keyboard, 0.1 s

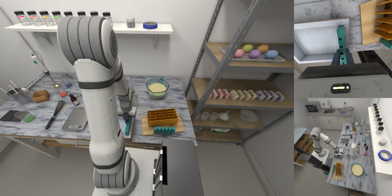R -126 645 381, -2 99 -17, 100 1 -8, 17. Base. Head -84 47. Camera 757, 0 73 68, 100 0 0

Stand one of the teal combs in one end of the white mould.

> a1 f7 x17
